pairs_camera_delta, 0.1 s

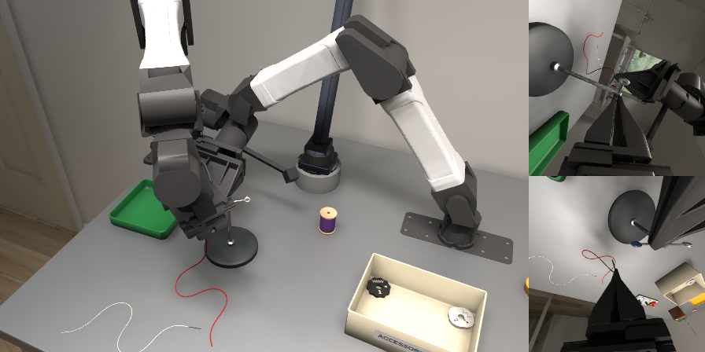R -98 92 766, 25 82 52, 86 -44 28, 0. L -73 41 813, -39 72 -58, 4 -62 -79, 3. Camera 645, -1 -79 -61

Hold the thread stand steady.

R: position x=+40 y=-14 z=-10 rotation rx=+1.1 ry=+6.7 rz=-0.5 | L: rotation rx=+0.0 ry=+0.0 rz=+0.1 grip=-3
